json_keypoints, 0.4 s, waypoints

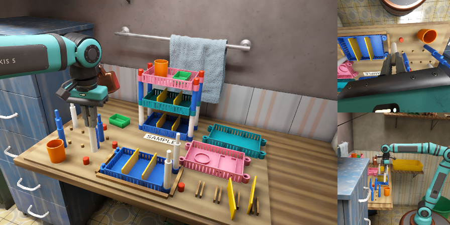R 486 1 188, 0 1 -100, -41 91 1, 11. Camera 111 -514 563, 75 46 -48, 55 -84 5
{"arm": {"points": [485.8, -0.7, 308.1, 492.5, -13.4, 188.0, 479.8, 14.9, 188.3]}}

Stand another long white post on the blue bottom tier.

{"arm": {"points": [476.5, -48.5, 296.3, 480.8, -57.3, 176.3, 472.6, -39.1, 176.3]}}
